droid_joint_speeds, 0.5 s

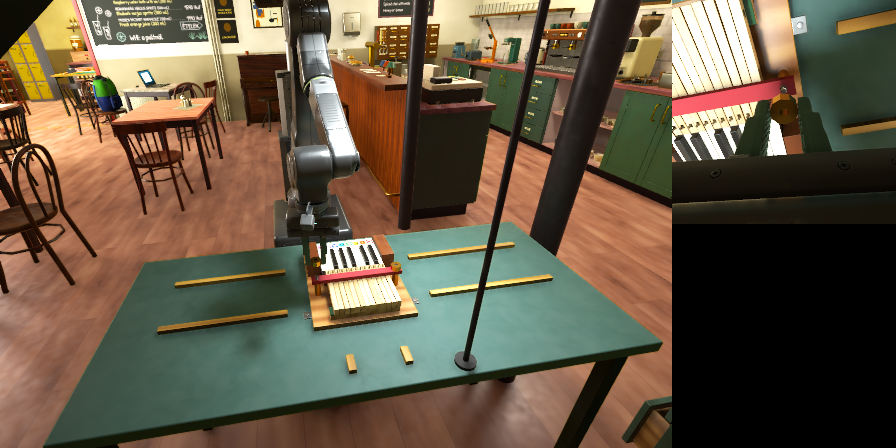R joints -6 27 99 0 55 -168, 474 -22 867, -1 0 -100, -11 -99 0, 24. Torso joints 355. Base. Camera 1131 -67 1323, -86 13 -49, 16 99 -3

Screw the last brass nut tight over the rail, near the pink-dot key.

[0.00, 0.11, 0.05, 0.00, -0.16, 0.00, 1.00, 0.000, 0.000, 0.000, 0.000]
